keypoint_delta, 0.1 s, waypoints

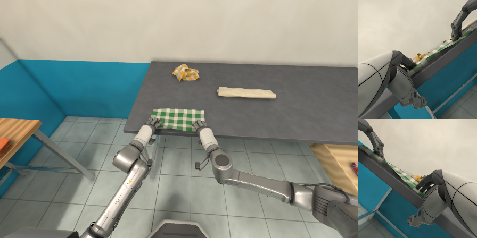R 95 604 438, -17 74 65, -19 -67 72, 76, tips 11 6 134, 25 99 135, 6 99 135, -11 97 131. L -116 607 451, 24 75 61, -27 66 -70, 85, tips 11 -5 134, 25 -110 136, 6 -102 135, -12 -99 131. Base. Head 3 48. Camera 1388, 0 74 67, 100 0 0

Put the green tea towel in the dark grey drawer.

R500501498500496507502502498t500501500i500496500m500496500r500497500 L501501498502496504499501497t501497500i500498500m500504500r500504500 B499501500 E501497
